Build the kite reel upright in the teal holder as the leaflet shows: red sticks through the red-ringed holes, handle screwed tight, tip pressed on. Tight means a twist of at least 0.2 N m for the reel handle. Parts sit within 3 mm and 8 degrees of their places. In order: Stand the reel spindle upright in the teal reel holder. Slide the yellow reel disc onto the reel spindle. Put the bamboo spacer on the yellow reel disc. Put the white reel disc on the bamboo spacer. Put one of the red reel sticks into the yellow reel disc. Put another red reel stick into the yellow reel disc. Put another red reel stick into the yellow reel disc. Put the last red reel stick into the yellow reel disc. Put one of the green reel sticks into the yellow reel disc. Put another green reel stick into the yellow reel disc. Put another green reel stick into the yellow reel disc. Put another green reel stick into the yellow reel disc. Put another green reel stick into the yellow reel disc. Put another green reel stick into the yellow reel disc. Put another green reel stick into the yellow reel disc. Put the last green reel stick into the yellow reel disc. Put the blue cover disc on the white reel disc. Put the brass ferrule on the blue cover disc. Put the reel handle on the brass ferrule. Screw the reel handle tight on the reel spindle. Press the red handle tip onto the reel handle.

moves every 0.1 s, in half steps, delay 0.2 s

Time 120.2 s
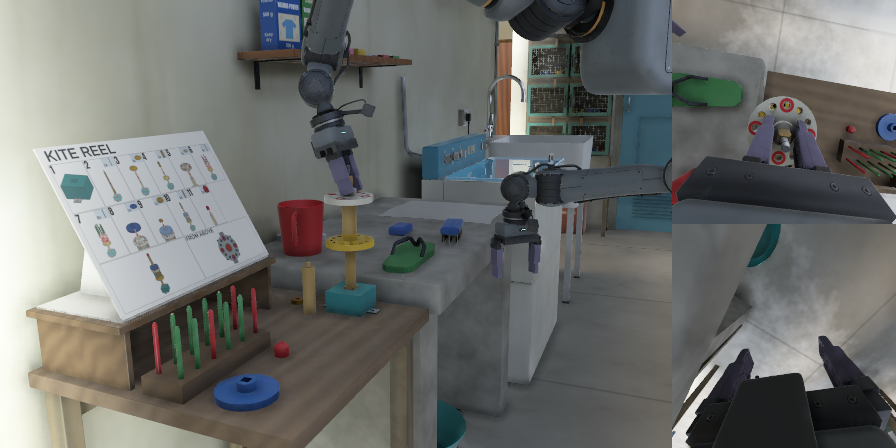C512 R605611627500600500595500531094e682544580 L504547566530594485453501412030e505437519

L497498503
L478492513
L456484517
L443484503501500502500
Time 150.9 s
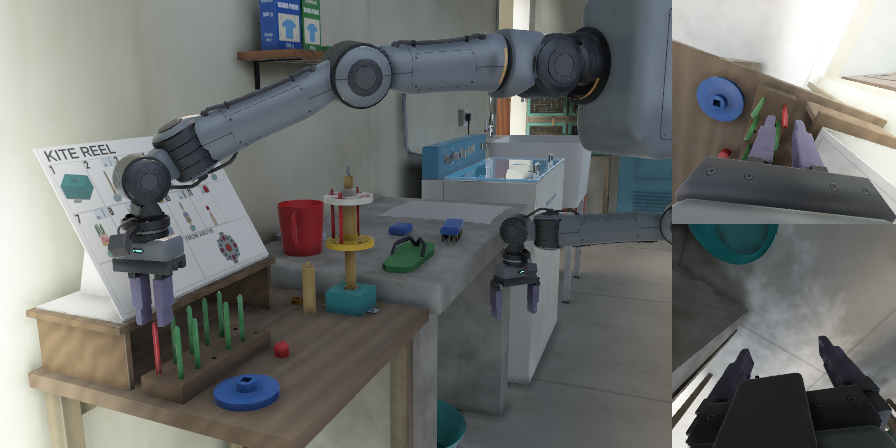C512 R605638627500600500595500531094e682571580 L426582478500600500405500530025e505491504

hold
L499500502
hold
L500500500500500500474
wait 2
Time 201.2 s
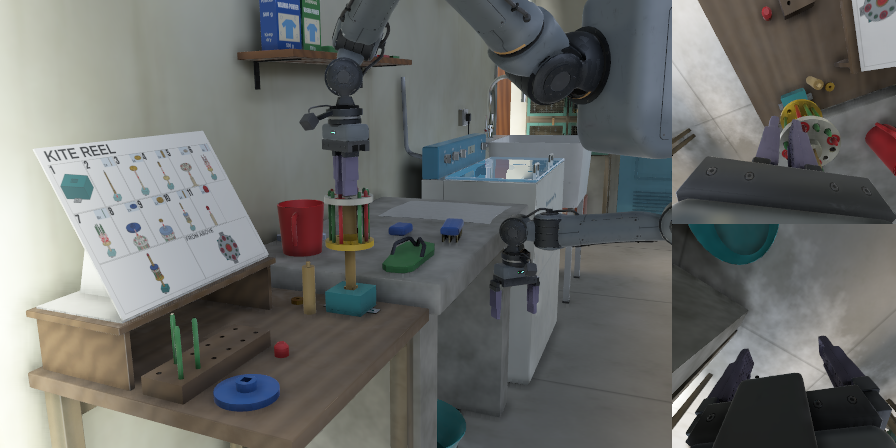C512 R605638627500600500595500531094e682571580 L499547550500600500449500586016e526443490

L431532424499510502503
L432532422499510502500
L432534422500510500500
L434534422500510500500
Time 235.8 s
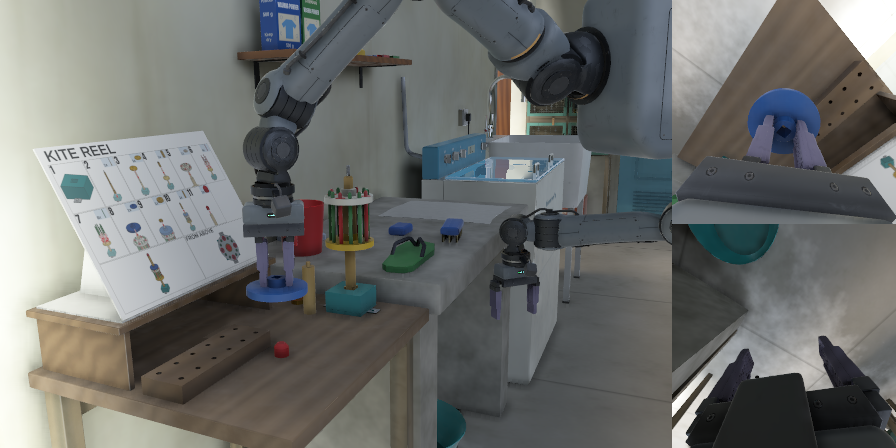C512 R605638627500600500595500531094e682571580 L472571499500600500400500495030e527451481

L534428573
L532428573502502501500
L532428573
L532430573501502498500
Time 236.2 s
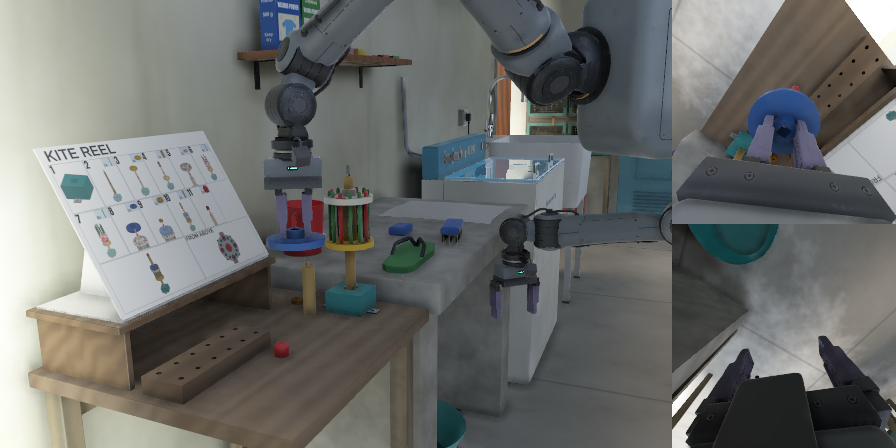C512 R605638627500600500595500531094e682571580 L478557514500600499400500496030e532443482

L532430575e502498501
L534430575e496504501
L535438578501502498500
L536448582
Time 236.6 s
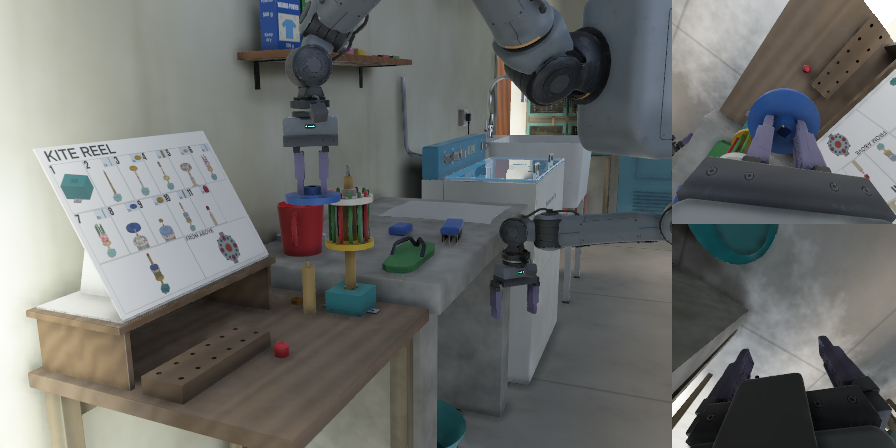C512 R605638627500600500595500531094e682571580 L486539532500600500400500498030e535439483

L538462589500502500500
L540474591
L540486591501502498500e470496550
L537494585502502499500e477490554
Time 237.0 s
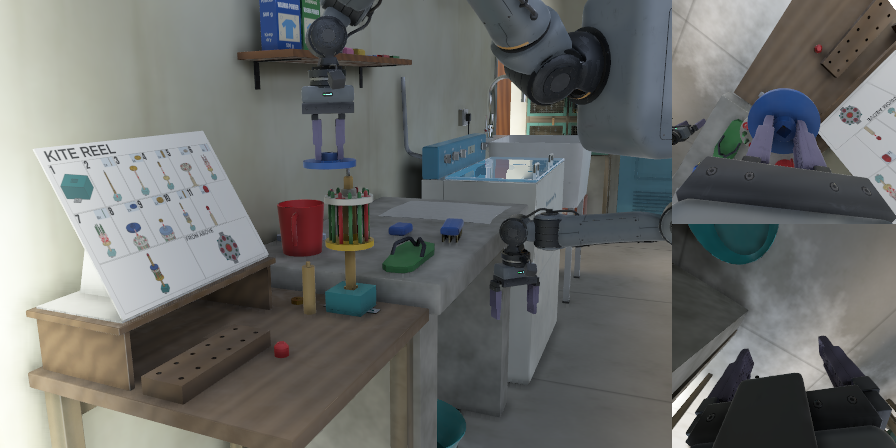C512 R605638627500600500595500531094e682571580 L493528548500600500400500499030e532437488

L525508554502502501500
L509518521
L501514502
hold
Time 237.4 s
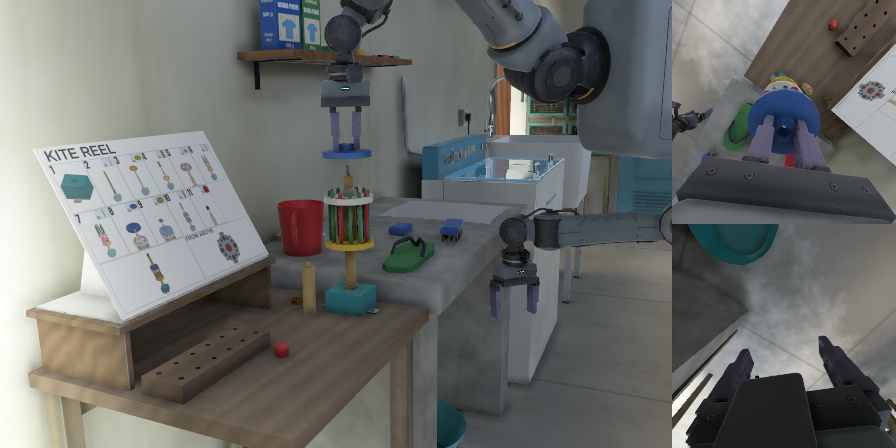C512 R605638627500600500595500531094e682571580 L502526567500600500400500500030e527436499

hold
hold
hold
hold
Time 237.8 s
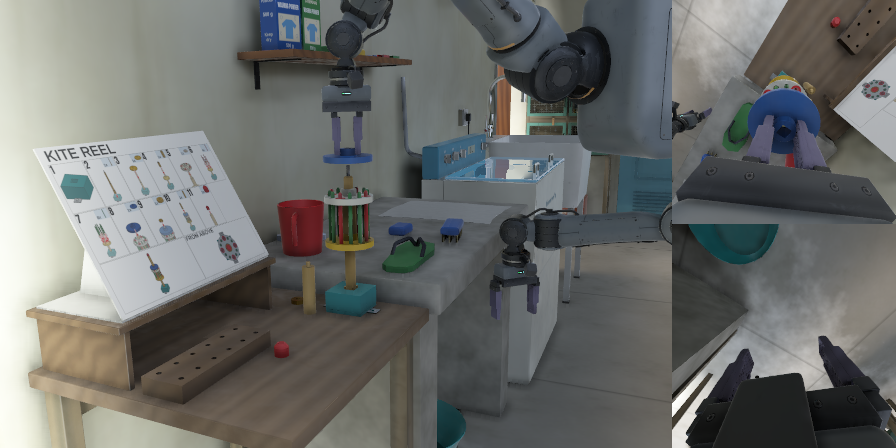C512 R605638627500600500595500531094e682571580 L502528567500600500400500500030e526437499

L498500499
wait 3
L501504498501498498500
L501510498501496498500
L501520498
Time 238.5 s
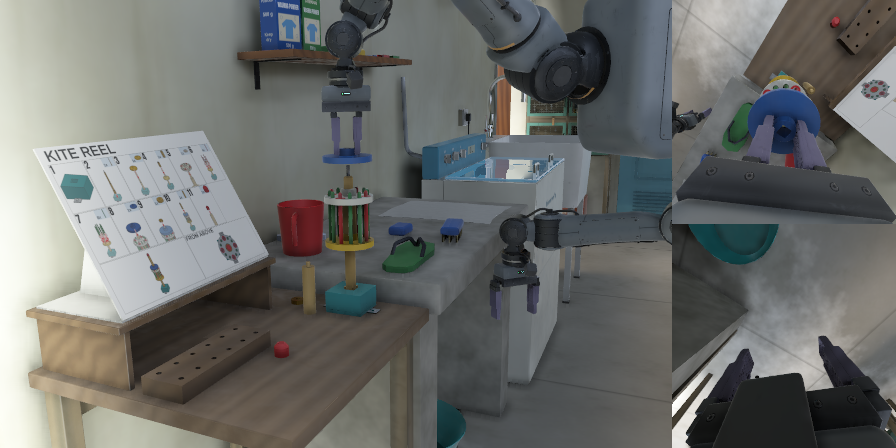C512 R605638627500600500595500531094e682571580 L502528567500600500400500500030e526437499

L500528500
L502528501
L500522500
L500516500
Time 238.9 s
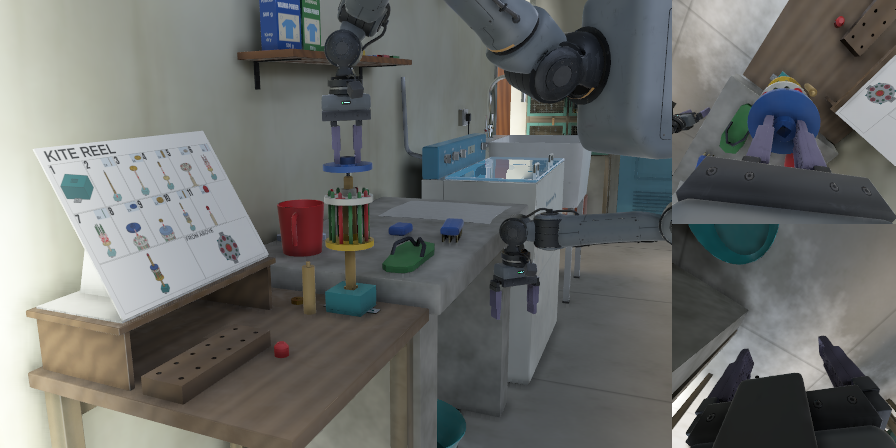C512 R605638627500600500595500531094e682571580 L502533567501600500400501498030e524439499

L500512500
L500508500
L500506500
hold
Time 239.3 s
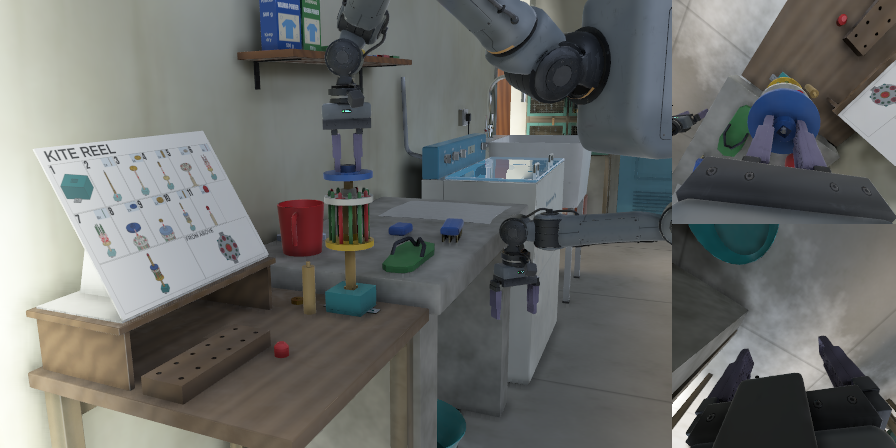C512 R605638627500600500595500531094e682571580 L502537567501600500400501499030e522441499

hold
hold
L500510500
L500520500
L500520500
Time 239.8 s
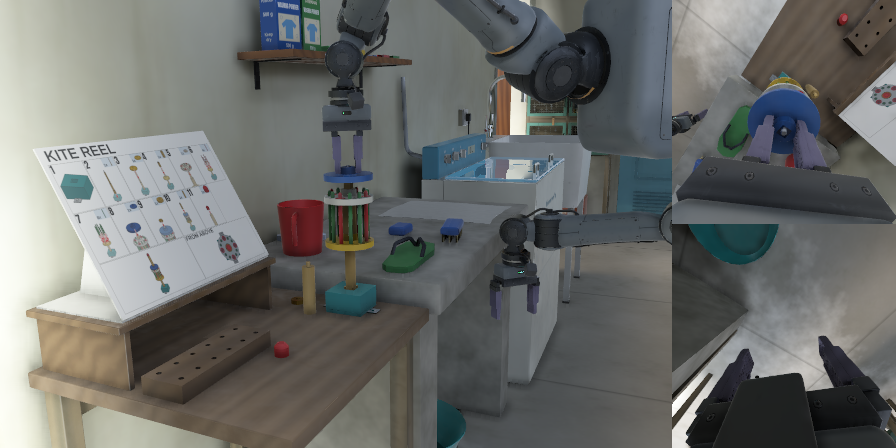C512 R605638627500600500595500531094e682571580 L502537567501600500400501499030e522441499

L500514500
L500510500
L500506500
hold
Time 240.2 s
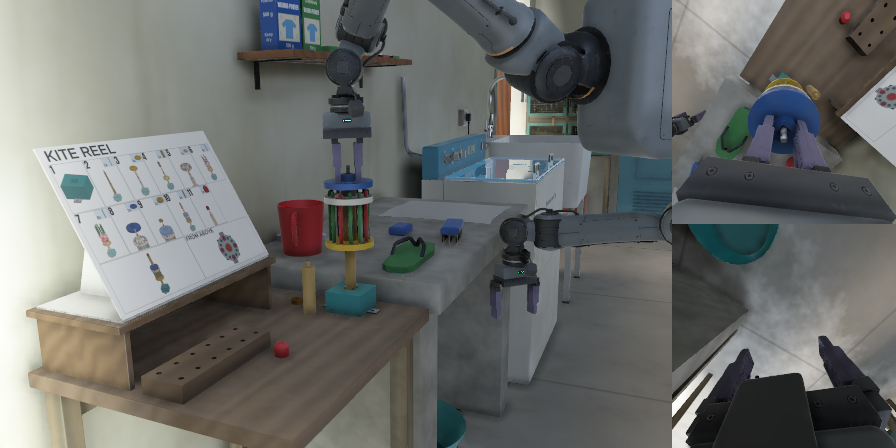C512 R605638627500600500595500531094e682571580 L502541567501600500400501499030e520443500

hold
L500502500500500500516
hold
hold
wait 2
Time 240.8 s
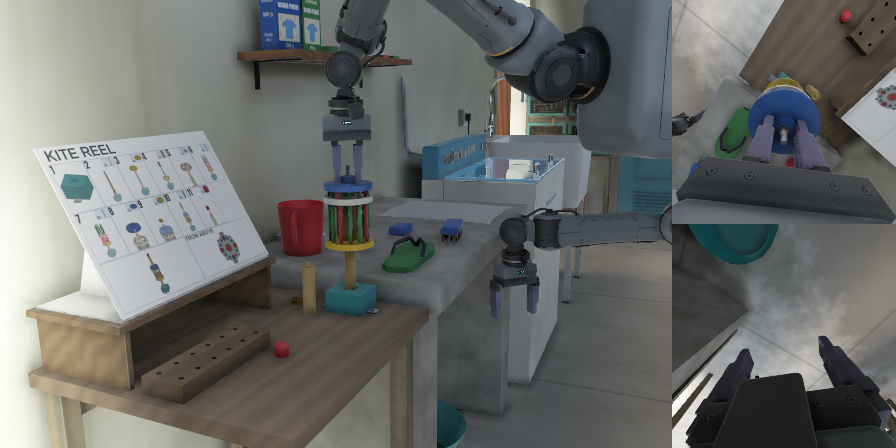C512 R605638627500600500595500531094e682571580 L502542567500600500400500498030e520444500

hold
L500484500
L500458500
L488446505500504500500
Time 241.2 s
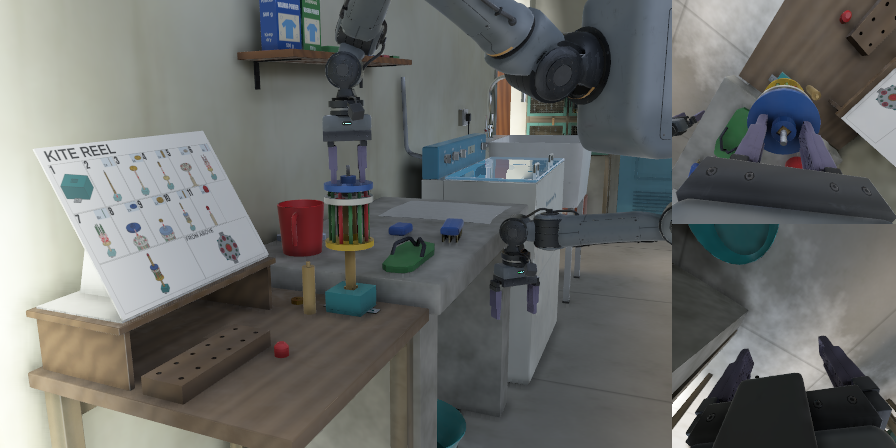C512 R605638627500600500595500531094e682571580 L502542567501600500400501499046e520444500

L470450513498510501500e515472523
L446466523496518501500e504472549
L423486533494528500500
L414502535491530502500
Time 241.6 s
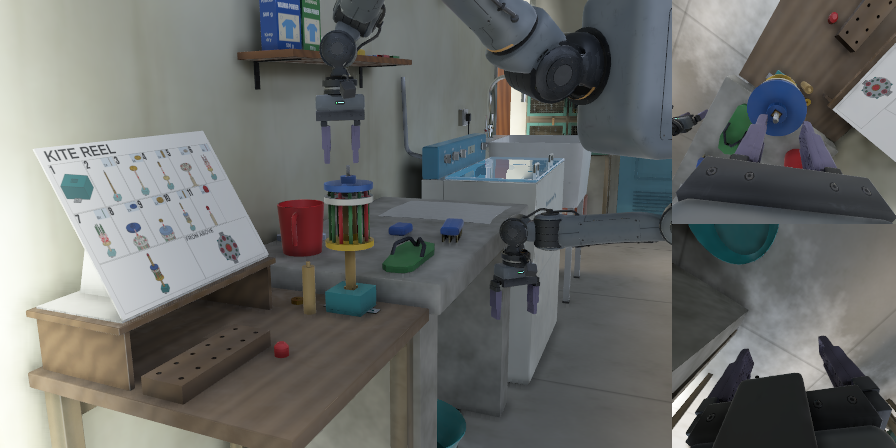C512 R605638626500600500595500531094e682571580 L498531569500600499400500504046e523439501

L421516533491528502500
L437536527495524503500
L456558517498516501500
L475578510498508501500
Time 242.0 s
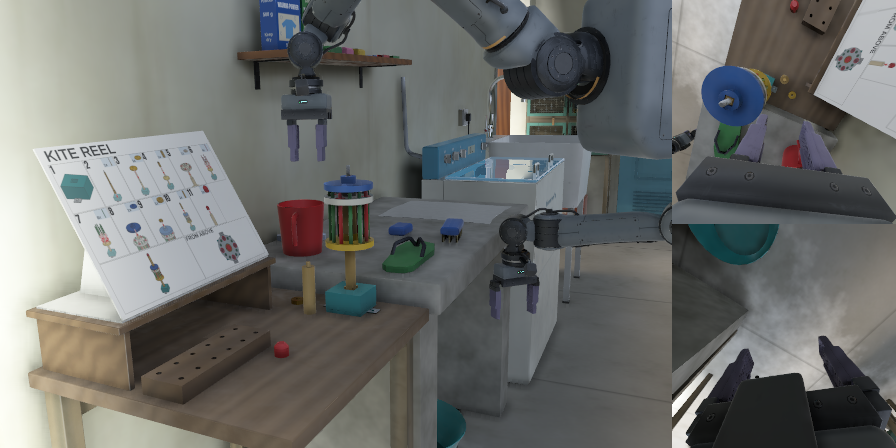C512 R605638627500600500595500531094e682571580 L480533576499600493403501525046e520437519

L488594505499504502500
L495600503
L496602501499502502500
L496602501e474550526
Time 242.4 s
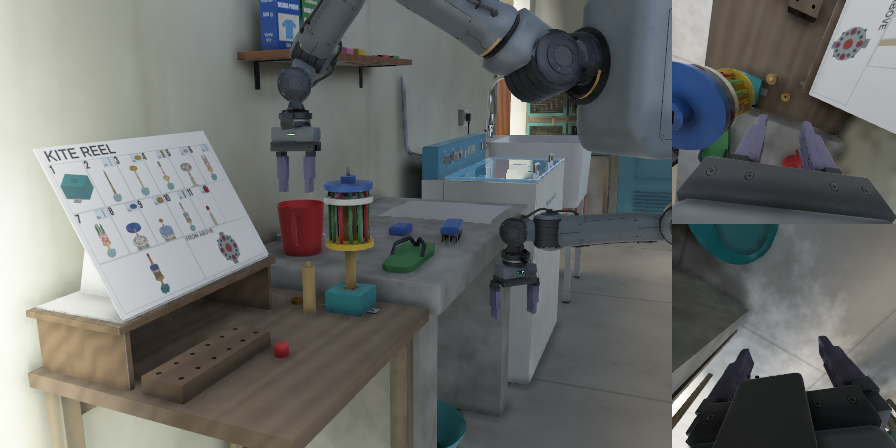C512 R605638627500600500595500531094e682571580 L475551578498600492405500531046e514444527

L498600501e478550527
L498600501502502501500e478554527
L496600501
L495600503500502500500
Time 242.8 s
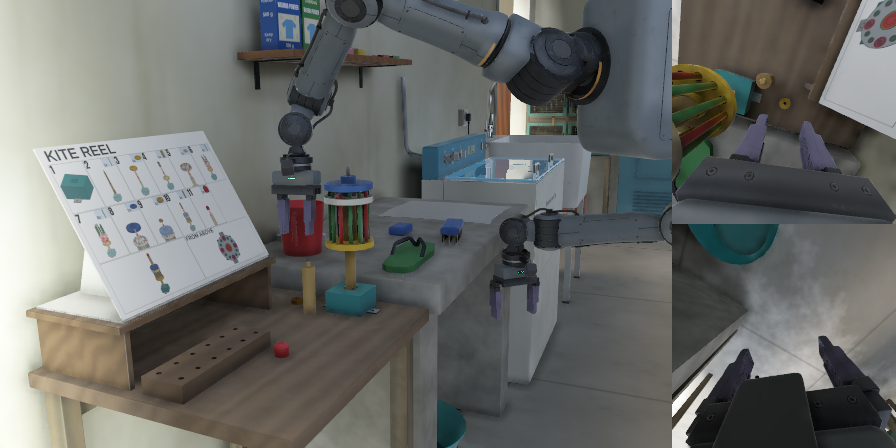C512 R605638627500600500595500531094e682571580 L474571578497600491405500532046e508456532

L495598503
L498582501
L498558499
L498532501
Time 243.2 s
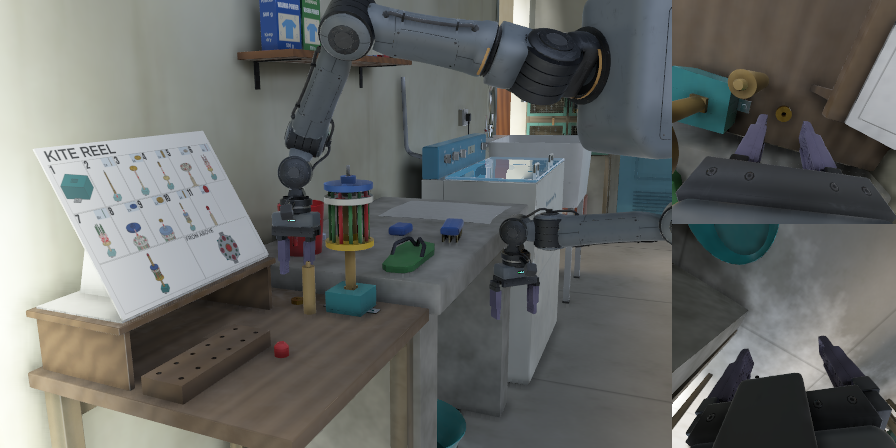C512 R605638627500600500595500531094e682571580 L473595579498600491406501533046e504469541

L498512501
hold
hold
hold
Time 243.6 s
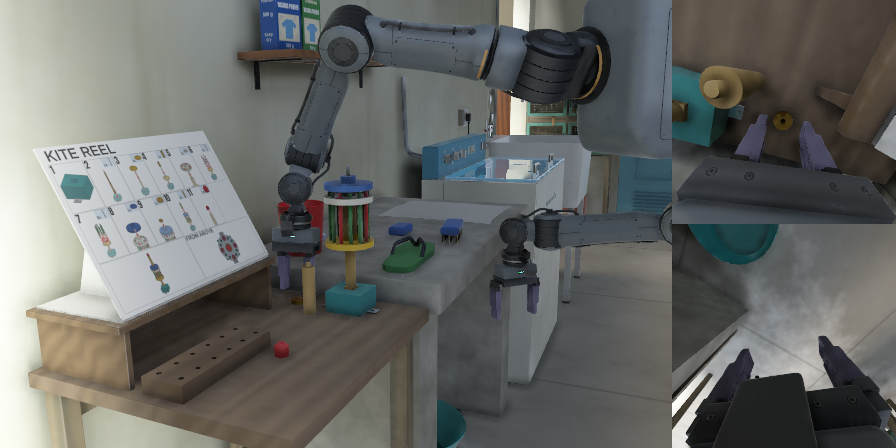C512 R605638627500600500595500531094e682571580 L473602579497600492406500533046e504475544

hold
L500504500
L500510500
L500520500
L500526500
L501528498500502500500
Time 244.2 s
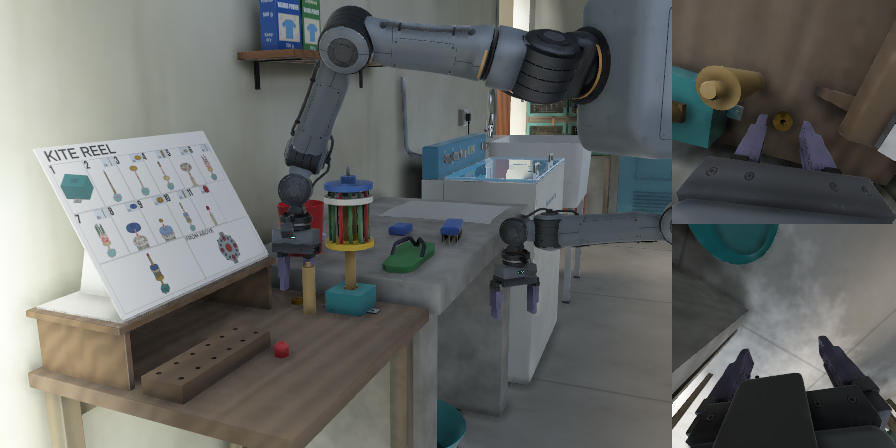C512 R605638627500600500595500531094e682571580 L473603579497600492406500533046e503475544

L501524498
hold
L500502500
L499500502500500500460
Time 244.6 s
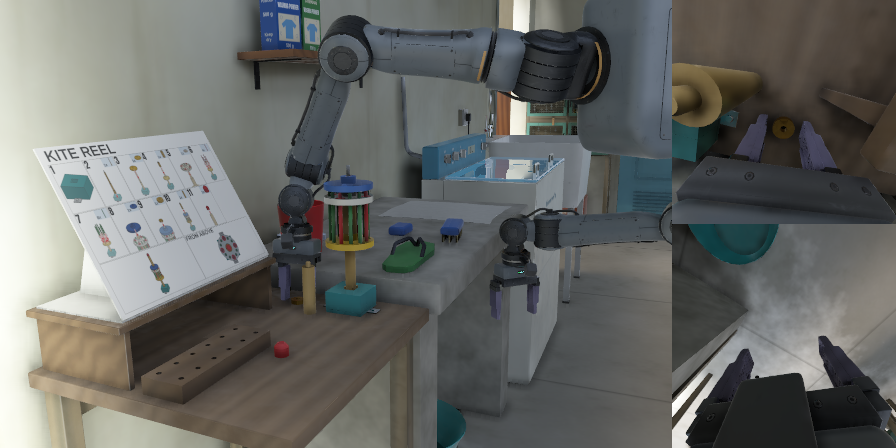C512 R605638627500600500595500531094e682571580 L473608579497600492406500534046e503479547

L500500500500500500460
L500500500500500500460
hold
hold
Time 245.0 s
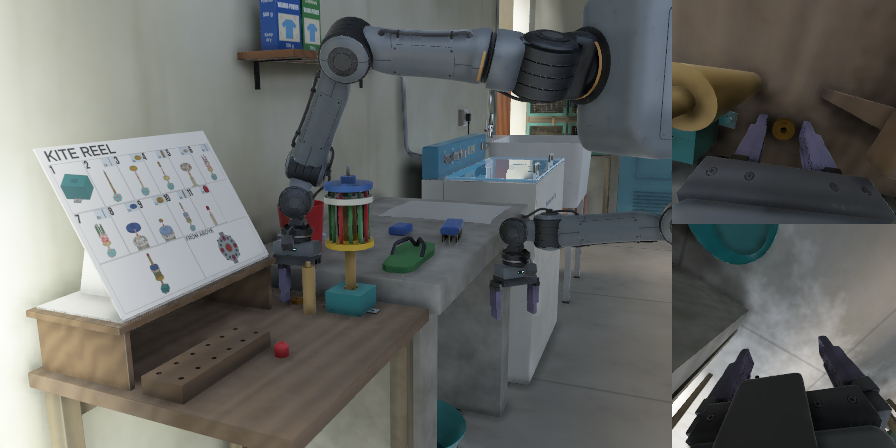C512 R605638627500600500595500531094e682571580 L473609579497600492406500534046e503479547

L500500500500500500464
hold
hold
L500496500
L500474500
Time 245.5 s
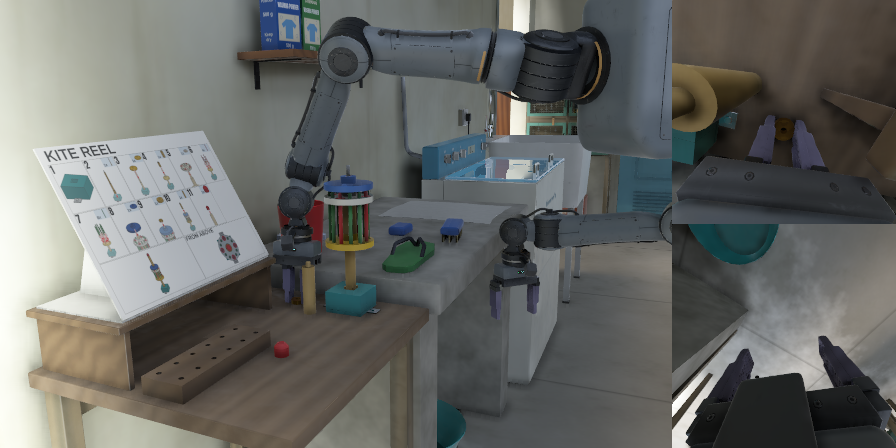C512 R605638627500600500595500531094e682571580 L473609579497600492406500534027e503479547

L500446500
L500422500
L500408500e507442465
L502404499e511440466
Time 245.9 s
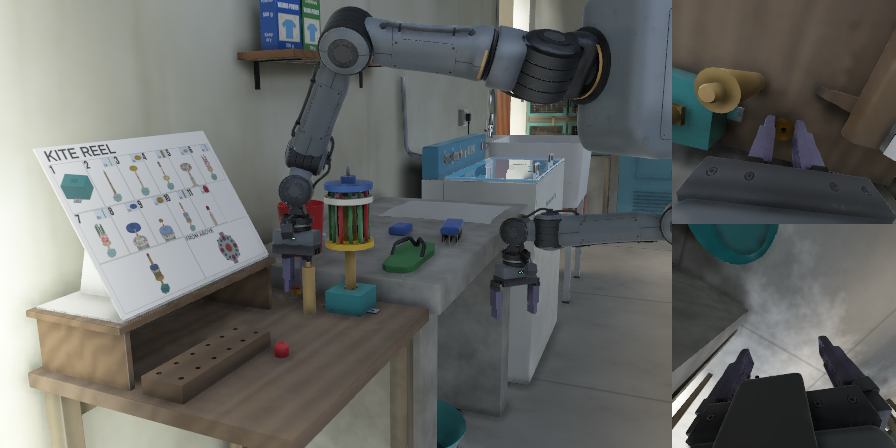C512 R605638627500600500595500531094e682571580 L473603579497600492406500534027e503475544

L507402498e514440462
L510400494e516442463
L512400495e520444466
L512400495e525442469
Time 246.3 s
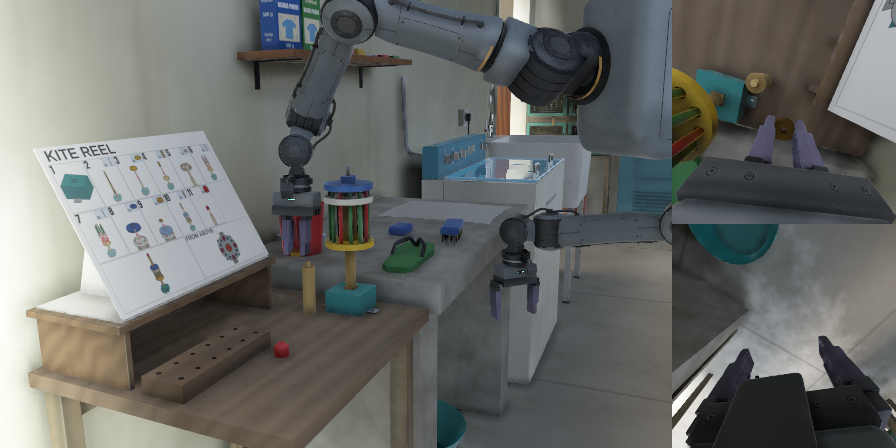C512 R605638627500600500595500531094e682571580 L474582578497600492406500534027e505462535

L512400495e528442472
L512400495e530444475
L512402495e533446478
L514402495
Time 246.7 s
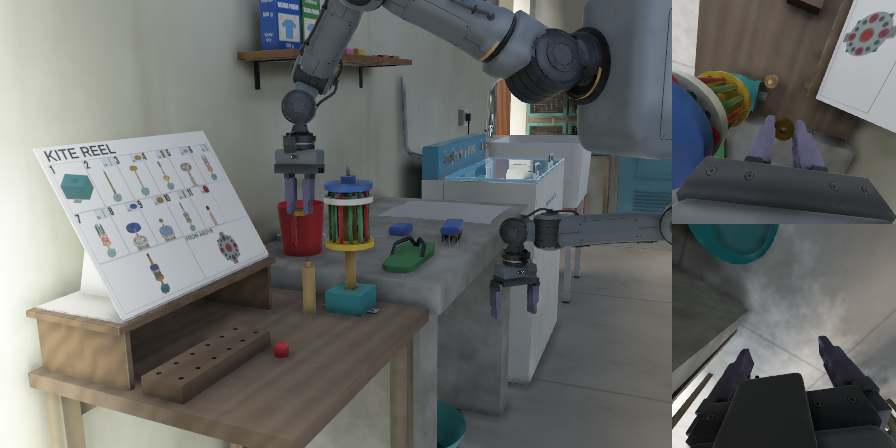C512 R605638627500600500595500531094e682571580 L477557577497600492406500534027e511450527

L516404494
L525416490
L537434485
L558460476
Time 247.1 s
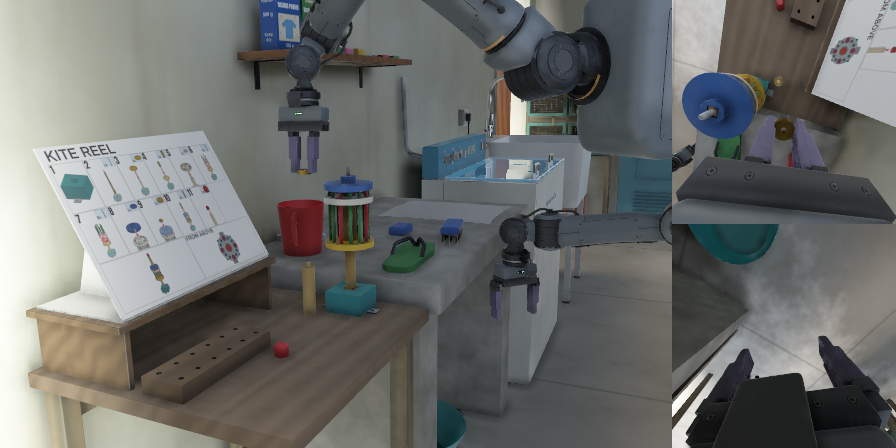C512 R605638627500600500595500531094e682571580 L480535576497600492406500534027e518438522

L574480470
L580494466e523490444
L572504470e519496451
L546516481e505504472
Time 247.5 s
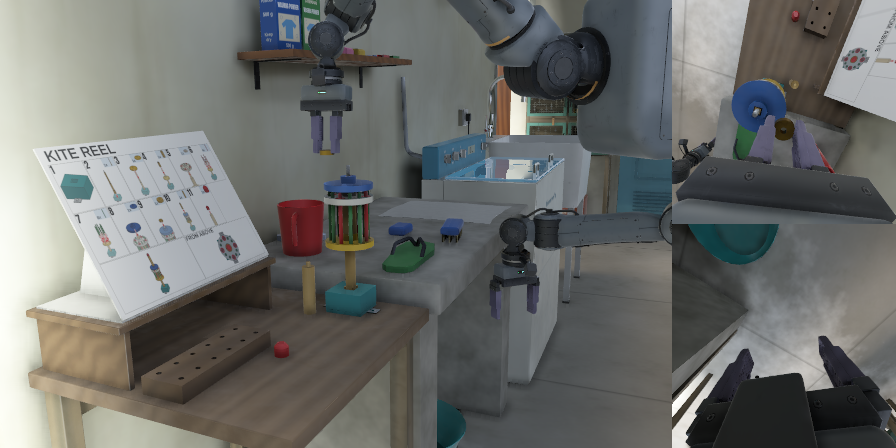C512 R605638627500600500595500531094e682571580 L492528571497600492406500534027e524433512

L518522494
L502514501
hold
hold
